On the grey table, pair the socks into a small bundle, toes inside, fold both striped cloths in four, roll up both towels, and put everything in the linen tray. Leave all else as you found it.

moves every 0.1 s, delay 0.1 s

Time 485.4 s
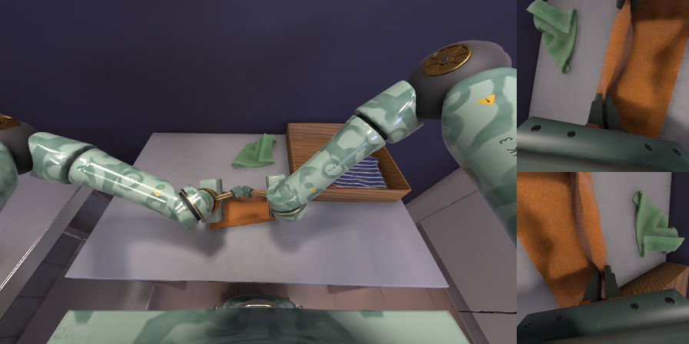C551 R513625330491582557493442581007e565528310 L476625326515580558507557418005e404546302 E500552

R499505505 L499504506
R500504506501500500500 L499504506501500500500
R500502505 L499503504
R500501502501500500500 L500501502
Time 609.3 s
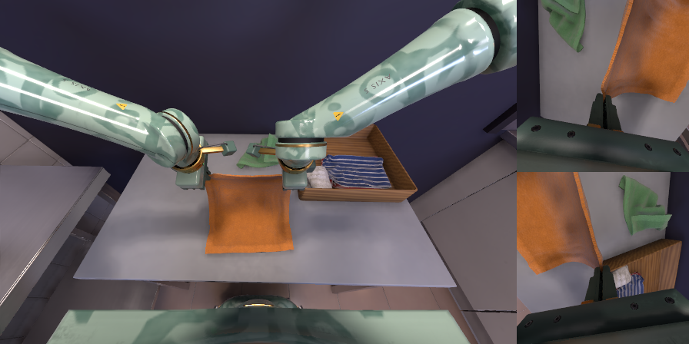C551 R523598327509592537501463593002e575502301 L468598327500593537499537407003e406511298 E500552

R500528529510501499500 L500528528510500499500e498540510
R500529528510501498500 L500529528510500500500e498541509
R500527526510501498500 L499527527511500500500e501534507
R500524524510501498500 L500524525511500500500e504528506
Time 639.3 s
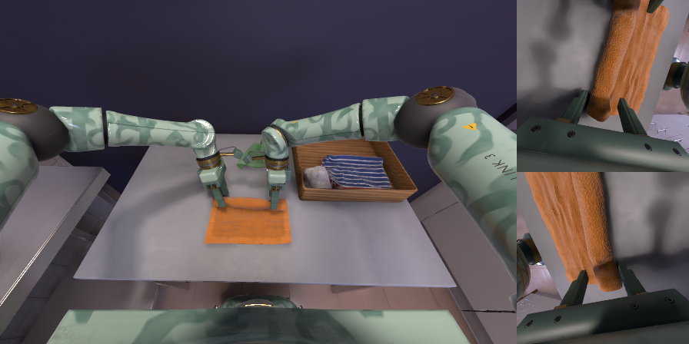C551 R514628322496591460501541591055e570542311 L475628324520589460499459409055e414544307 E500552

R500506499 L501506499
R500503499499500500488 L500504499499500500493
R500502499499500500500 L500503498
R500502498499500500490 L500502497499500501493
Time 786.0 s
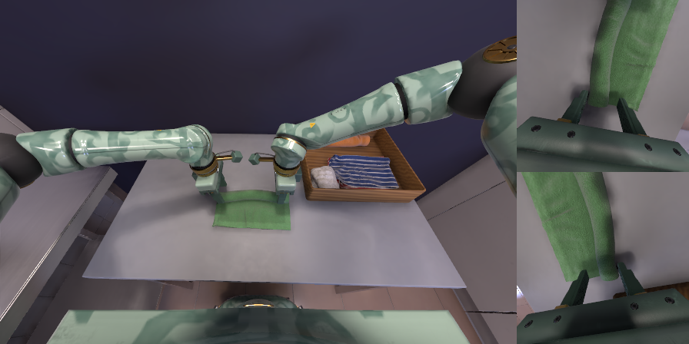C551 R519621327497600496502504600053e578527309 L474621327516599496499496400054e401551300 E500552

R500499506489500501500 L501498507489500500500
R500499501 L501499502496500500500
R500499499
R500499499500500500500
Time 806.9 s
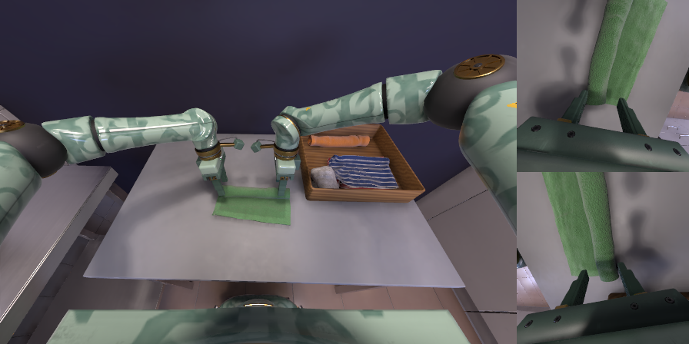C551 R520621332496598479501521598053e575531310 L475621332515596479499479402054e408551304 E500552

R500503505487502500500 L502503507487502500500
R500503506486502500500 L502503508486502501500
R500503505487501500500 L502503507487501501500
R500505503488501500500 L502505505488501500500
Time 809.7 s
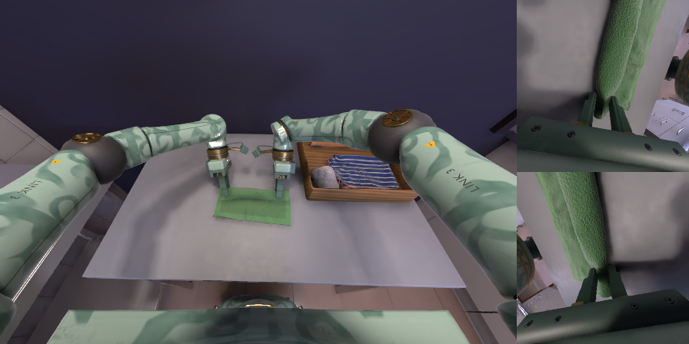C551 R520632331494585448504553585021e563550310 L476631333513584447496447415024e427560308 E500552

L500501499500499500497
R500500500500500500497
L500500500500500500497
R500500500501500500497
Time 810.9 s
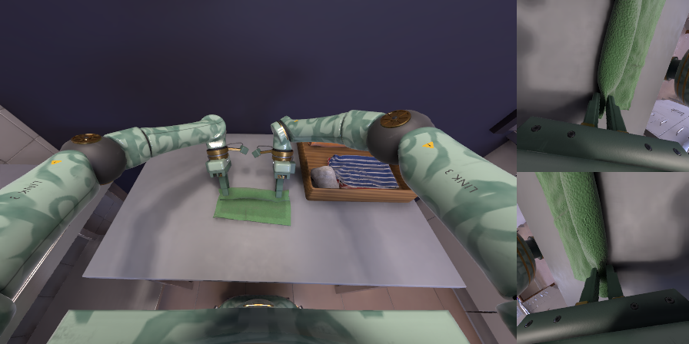C551 R520632330494584447504554584014e563550310 L476631332513584447496447415013e427560308 E500552

R501497501509500500500 L499497500508500500500
R501494502514500499500 L500495502514500499500
R500493504518500499500 L500494505518500499497e474486496
R500493507519500500500 L500493507519500499500
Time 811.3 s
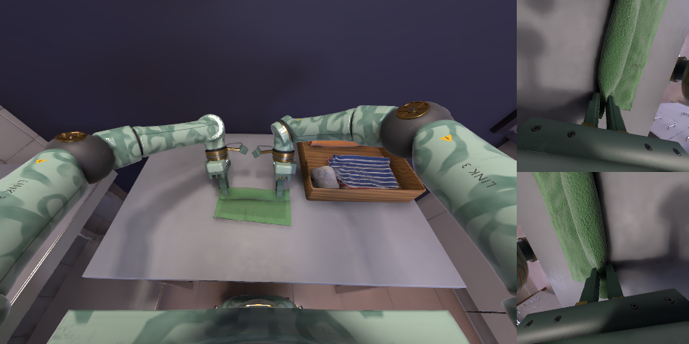C551 R520631331495590457504544590013e568546311 L476630332513589456496456410013e421558307 E500552

R500493509519500500500 L500493509519500499500
R501495513518500500500 L501495513519500499500
R500496517518499500500 L501495517518499499500
R500497522518499500500 L501496520518499499500
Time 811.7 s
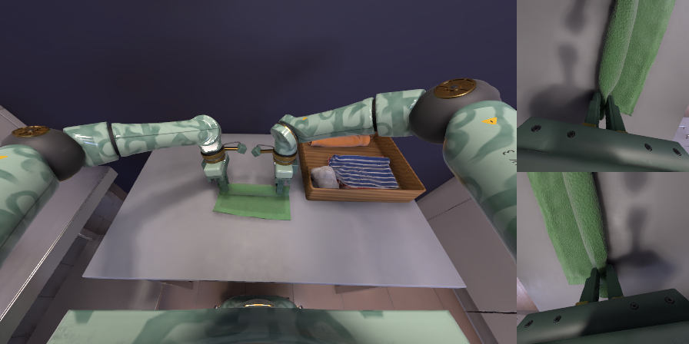C551 R520628335496598483504517598013e575538310 L476628337515597482495483402011e412554305 E500552

R500496525518499500500 L500497523518499500500
R501497526518499499500 L500497523518499500500
R501497524518499499500 L500497521518498500500
R500498518517499500500 L500498516518498499500
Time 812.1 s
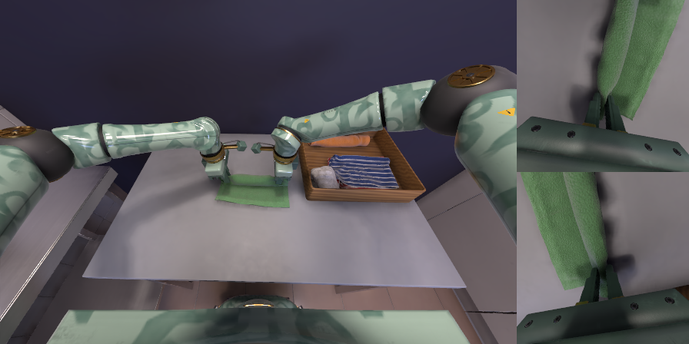C551 R520627345497600509503491600013e576534310 L476626346515598508497509400011e409553303 E500552

R500499512518499500497e505499499 L500499511518499499500
R501500505518499499500e505500499 L500500505518500500500
R501500500518500499500 L500500500518500500497
R500500497518500500500 L500501497518500500500
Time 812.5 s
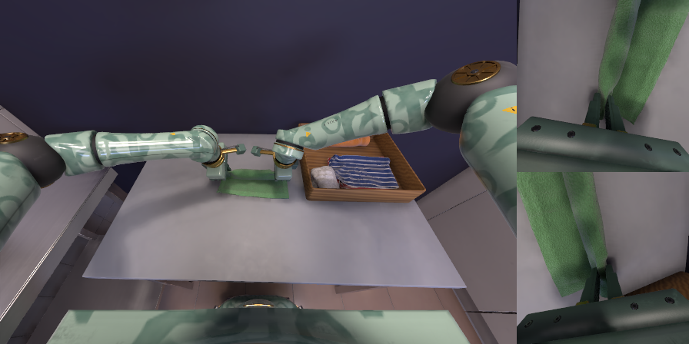C551 R521627351497594534501466594012e577533310 L476626351516593533499534406011e405555301 E500552

R499501496517500500500 L500502495518500500500
R500502496517500500500 L500502496518500500500
R500501497517500500500e487502502 L500501497517500500500
R499500498511500500500 L500500498511500500500
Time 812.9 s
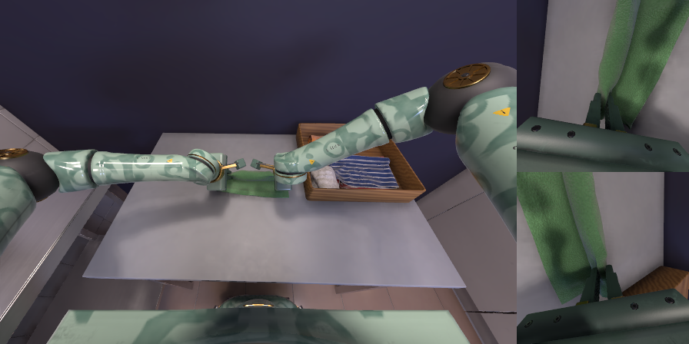C551 R521627349498583556501444583012e575534310 L476627350516581556499556417009e401561297 E500552

hold
hold
hold
R500500498e498497500 L500500498
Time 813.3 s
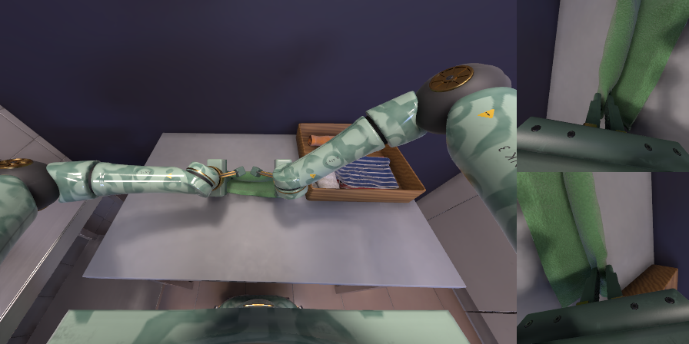C551 R520627349498577564501436577012e572534310 L476627349516576563499564423009e401564295 E500552

R500501496e495496500 L500501496
R500501494e493495500 L500501495
R500502494500500500506e492494501 L500501494500500500509
R501502494497500500500e496494500 L500502493497500500500
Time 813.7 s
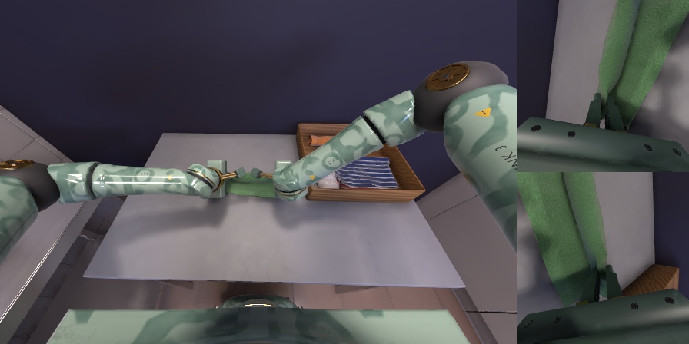C551 R520628348498577564501436577012e571533311 L476628348516576563499564423009e401564295 E500552

R501502494493500500505 L500502493494500500506
R500500494493500500500 L500500494493500500500
R500502492495500500506 L500502493494500500506
R499501493496500500500 L500501494496500500500
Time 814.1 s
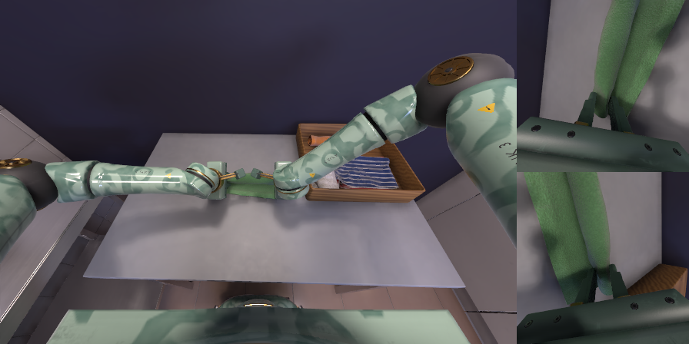C551 R520629345498581558501442581023e570531311 L476629345516580558499559419024e400563296 E500552

R500501493497500500500 L500501493497500500500
R500500492498500500500 L500500491498500500500
R500500490498500500500 L500500490498500500500
R500500489498500500500 L500500489498500500500
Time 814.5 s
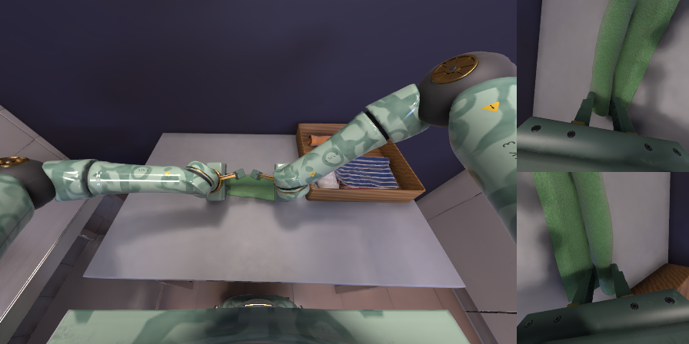C551 R520629342497584555501445584029e571530310 L476629342516583554499555416030e400563295 E500552

R500500489498500500500 L500500489498500500500
R500500488497500500500 L500500489498500500500
R500500488 L500500489498500500500e499497501
R500499489498500500500 L500500489498500500500
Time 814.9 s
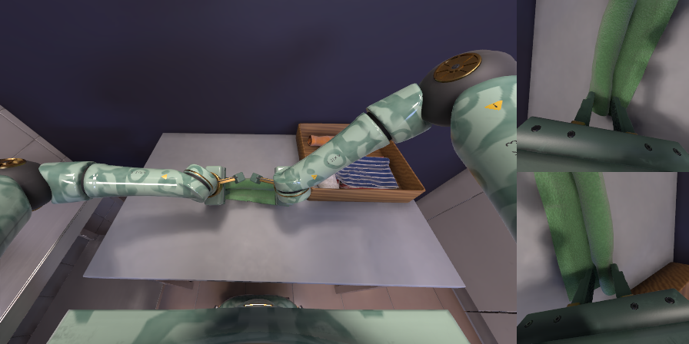C551 R520630338497585552501448585029e571530310 L476629338516584551499552415030e399563295 E500552

R500499490498500500500 L500499490498500500500
R500500494 L500499494
L500500498499500500500
L500500499
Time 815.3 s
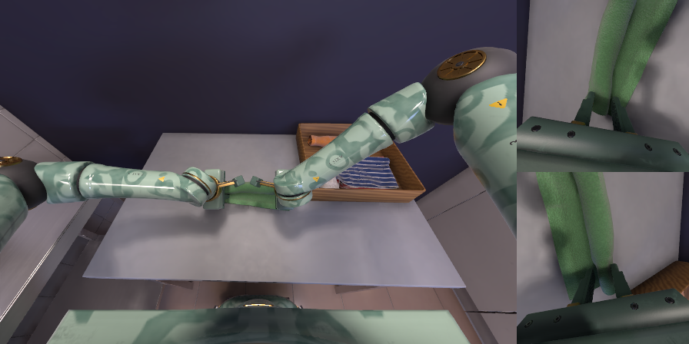C551 R520629334497587550501450587029e571529310 L476629334516585549499550414030e398562295 E500552

hold
L500499500500500500497
L500499501501500500500
L500499501502500500497
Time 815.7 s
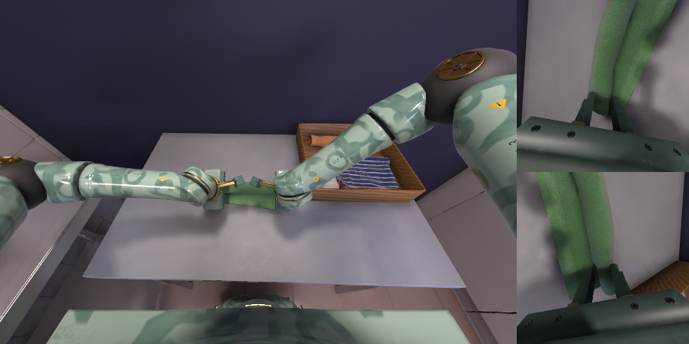C551 R520629334497587550501450587029e571529310 L476629334516586549499550413027e398562295 E500552

L500500501
L500500501501500500497
L501500502502500500500
R500498500499500500505 L500500501502500500497
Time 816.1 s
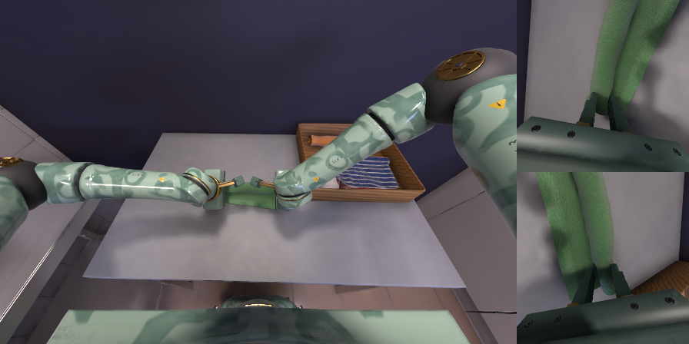C551 R520629334497587550501450587029e571529310 L476629335516585550499551414021e398562295 E500552

R501494500493500500500 L500500500
R501488500487500500505 L500499500500500500497
R500485500484500500500e517490496
R499485500483500500500e518498497 L500500500500500500497
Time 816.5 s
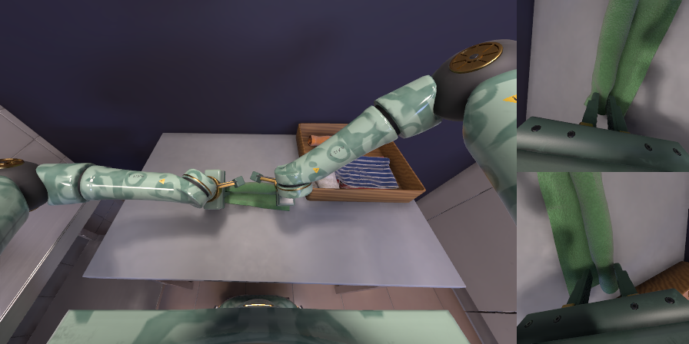C551 R520627334497591541501459591039e574526310 L476629335516584552499553415016e399562294 E500552

R500490501483500500500
R500495503482500500504 L500500499500500500497
R500497505482501500500
R500499505482501500500 L500500499500500500497
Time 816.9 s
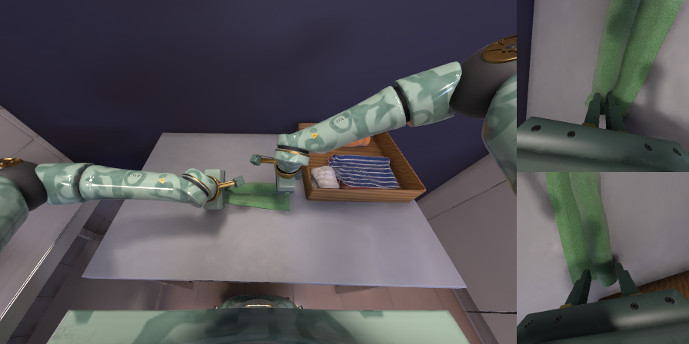C551 R520622335497598518501482598043e578526308 L476628335516584552499553415011e398562294 E500552

R500500507482500500500
R500499508482499501504
R500499508482499501500
R500499507482500500500
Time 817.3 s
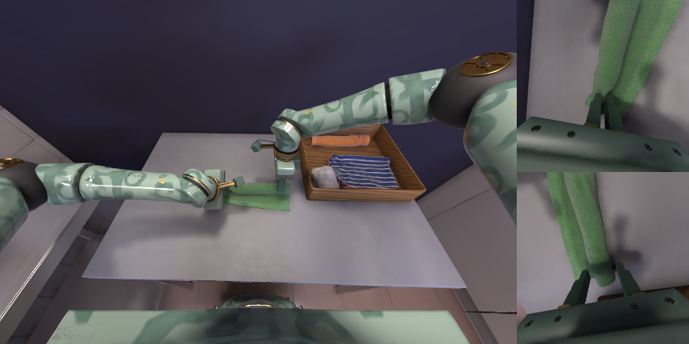C551 R520622338497600491501509600047e576531310 L476629335516584552499553415008e398562294 E500552

R500500506482500499500
R499499505484500500500
R499499503490500501500
R500499501497500500503
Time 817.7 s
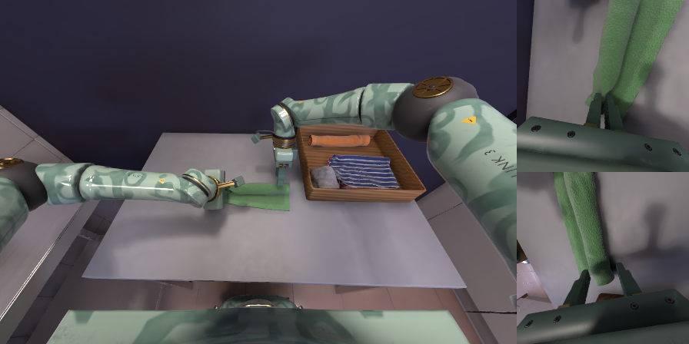C551 R520622340496594465501535594047e566539311 L476629335516584552499553415008e398562294 E500552

hold
hold
R500500500
hold
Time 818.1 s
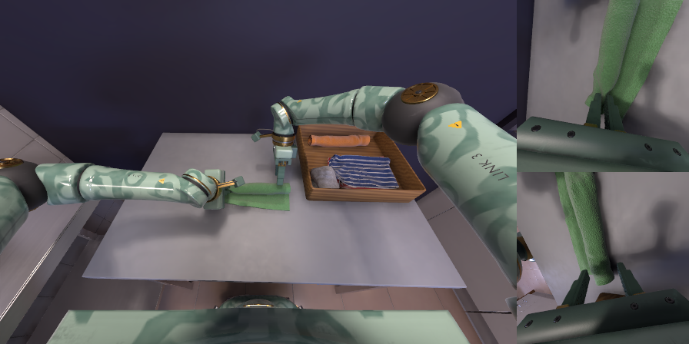C551 R520622341496593463501538593050e565540311 L476629335516584552499553415008e398562294 E500552

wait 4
R498504498493500500500
R496509496487500500500
R495513495489500501500
R498513497495500500500
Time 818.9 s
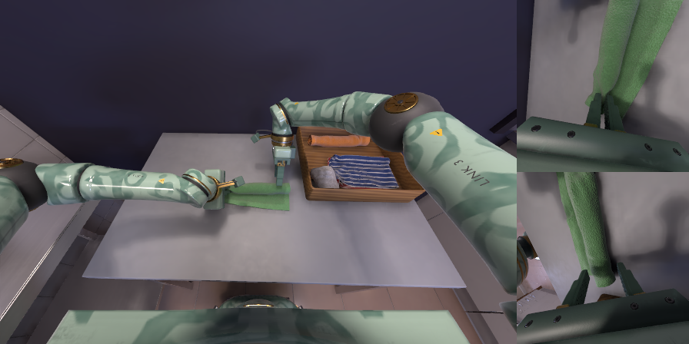C551 R519624340496589454501546589050e559545311 L476629335516584552499553415008e398562294 E500552

R500513498498500500500
R500511498498500500497
R500508498
R500504498500500500497
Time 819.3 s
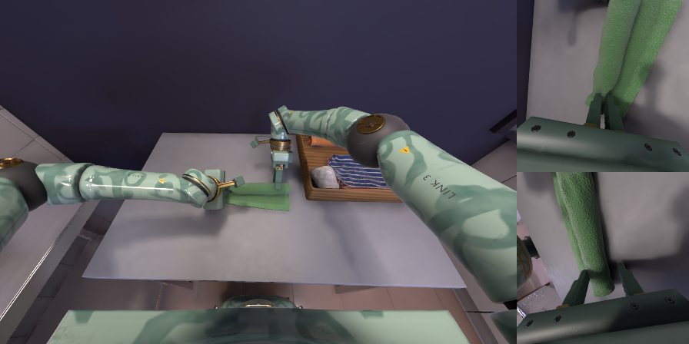C551 R519629339495586449501551586048e553552309 L476628335516584552499553415008e398562294 E500552

R500502497
R500502495500500500497
R500503494
R500502494499500500497
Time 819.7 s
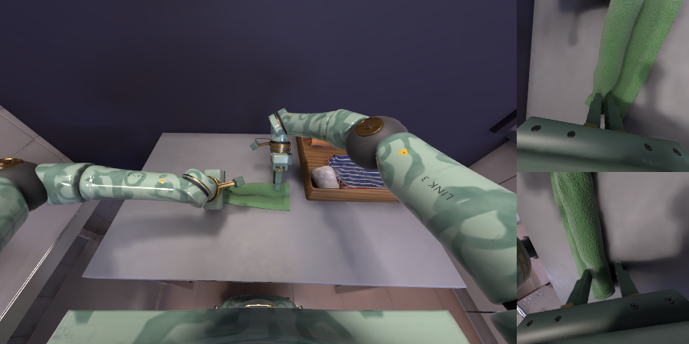C551 R519630338495586449501551586042e554552309 L476629335516584552499553415008e398562294 E500552

R500503492499500500500e506503500
R500503493499500500497e507503499
R500503493499500500500
R501503494499500500497
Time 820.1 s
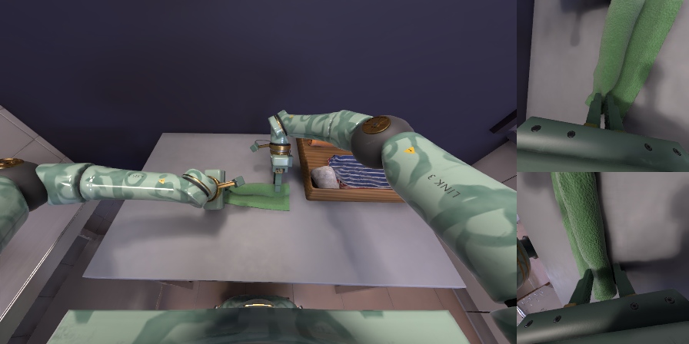C551 R519631337496586449501551586036e556552310 L476629335516584552499553415008e398562294 E500552

L500499500
R501503496499500500497
R501503495
R500502496499500500497
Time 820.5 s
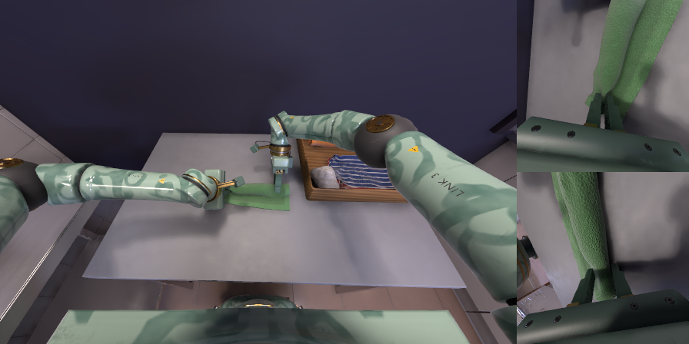C551 R519631336496586449501551586030e558552310 L476629335517584552499553415008e398562294 E500552

hold
R500502498499500500497
hold
R501501499500500500497
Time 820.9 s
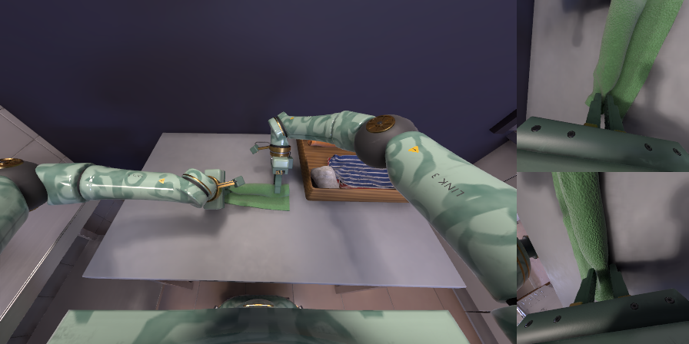C551 R519632335496586449501551586024e558552310 L476629335516584552499553415008e398562294 E500552

hold
R501501499500500500497
hold
R500500500500500500497
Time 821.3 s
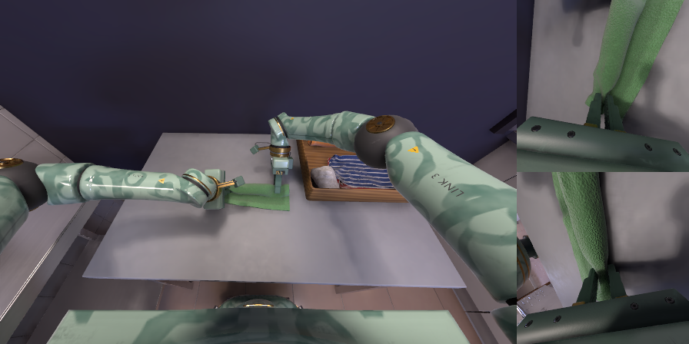C551 R519632335496586449501552586020e558552310 L476629335516584552499553415008e398562294 E500552

hold
R500500500500500500497
hold
R501500500501500500500
R501498500505500500500
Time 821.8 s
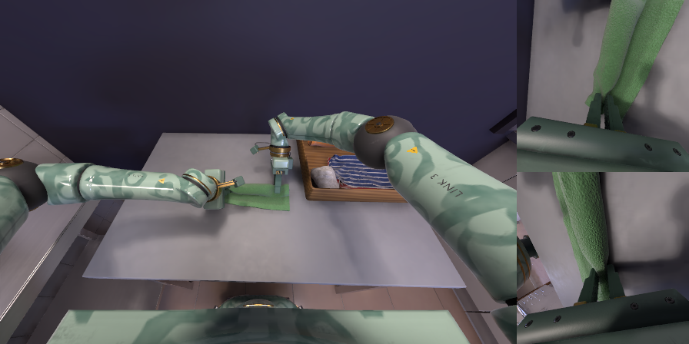C551 R519632335496585448501552585017e558553310 L476629335516584552499553415008e398562294 E500552

R501496500510500500500
R501495501515500500500
R500495502518500500500
R500494502519500500497
